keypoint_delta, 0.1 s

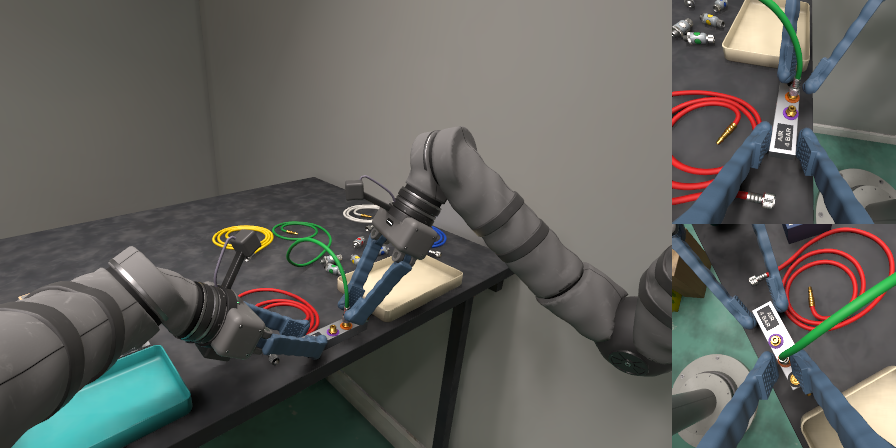R 31 351 506, -48 86 -16, -30 1 95, 14. L -37 373 465, 64 59 49, 61 0 -79, 27. Camera 396, 1 39 92, 100 -1 0

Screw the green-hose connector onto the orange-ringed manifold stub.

R482488490530518517536518519 L500500500483500521516500479
